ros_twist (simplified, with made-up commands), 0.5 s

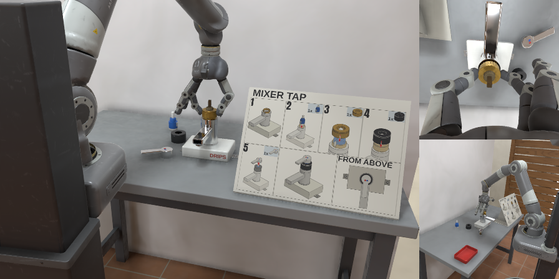R 558 -232 160, 0 0 -100, 10 100 0, 41, tips 0 -33 175, 30 98 176, 0 32 178, -30 98 176. Camera -601 -402 528, 92 13 -38, 15 -99 1

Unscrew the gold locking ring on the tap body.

twist: {linear: {x: 0.000, y: 0.001, z: -0.006}, angular: {x: -0.01, y: 0.00, z: -0.23}}
gripper: {position: 0.047}
thumb: {thumb_x: 0.000, thumb_y: -0.080, thumb_z: 0.032}
index: {index_x: 0.000, index_y: 0.000, index_z: 0.000}
middle: {middle_x: 0.000, middle_y: 0.114, middle_z: 0.057}
ring: {ring_x: 0.000, ring_y: 0.000, ring_z: 0.000}
